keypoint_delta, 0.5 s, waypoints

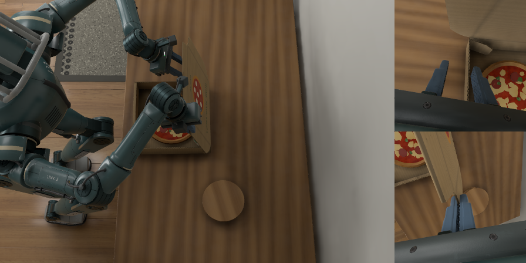R -17 1325 581, 29 96 2, 96 -29 -1, 2. L -49 1478 867, 66 76 0, -10 9 -99, 38. Base. Camera 1586, 0 92 40, 100 0 0

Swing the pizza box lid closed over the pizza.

R500500500504499500495502500 L495409560432538491501508473 B500500500
